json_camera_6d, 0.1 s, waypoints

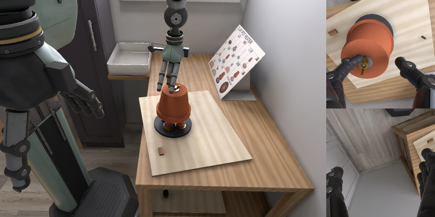R -160 44 306, -2 76 65, 30 -61 73, 126, tips 0 -75 145, 23 74 147, 0 74 147, -23 74 147. L 37 -119 785, -2 77 64, 29 -61 74, 53, tips 0 34 145, 23 -102 129, 0 -37 147, -23 -103 129. Base. Camera 642, 1 -77 -64
{"right": {"position": [-0.160, 0.044, 0.306], "rotation": [-0.954, -0.205, 0.220, 0.300, -0.612, 0.732], "gripper": 0.126, "thumb": [0.000, -0.075, 0.145], "index": [0.023, 0.074, 0.147], "middle": [0.000, 0.074, 0.147], "ring": [-0.023, 0.074, 0.147]}, "left": {"position": [0.037, -0.119, 0.785], "rotation": [-0.957, -0.200, 0.211, 0.290, -0.610, 0.737], "gripper": 0.053, "thumb": [0.000, 0.034, 0.145], "index": [0.023, -0.102, 0.129], "middle": [0.000, -0.037, 0.147], "ring": [-0.023, -0.103, 0.129]}, "base": [0.000, 0.000, 0.000]}

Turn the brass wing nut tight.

{"right": {"position": [-0.159, 0.043, 0.307], "rotation": [-0.954, -0.203, 0.221, 0.300, -0.610, 0.733], "gripper": 0.126, "thumb": [0.000, -0.075, 0.145], "index": [0.023, 0.074, 0.147], "middle": [0.000, 0.074, 0.147], "ring": [-0.023, 0.074, 0.147]}, "left": {"position": [0.044, -0.127, 0.796], "rotation": [-0.991, -0.096, 0.088, 0.129, -0.634, 0.762], "gripper": 0.051, "thumb": [0.000, 0.034, 0.145], "index": [0.023, -0.102, 0.130], "middle": [0.000, -0.034, 0.147], "ring": [-0.023, -0.102, 0.130]}, "base": [0.000, 0.000, 0.000]}
